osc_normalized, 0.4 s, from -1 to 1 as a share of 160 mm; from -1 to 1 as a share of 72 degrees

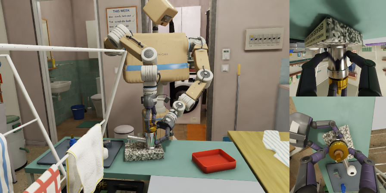R 482 -149 132, 0 0 -100, 86 -51 0, 48, tips 0 -30 146, 0 35 146. L 479 -144 60, 54 -72 -42, 80 60 0, 44, tips 0 29 146, 0 -31 146. Base. Camera 1307 -333 448, -96 19 -21, 20 98 -3

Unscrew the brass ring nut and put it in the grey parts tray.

[0.000, 0.000, 0.000, 0.000, 0.000, 0.000, 0.00, 0.000, -0.052, 0.002, 0.000, 0.022, 0.001, 0.000, 0.000, 0.000, 0.000, 0.000, 0.000, 0.54, 0.000, 0.000, 0.000, 0.000, 0.000, 0.000, 0.000, 0.000, 0.000]
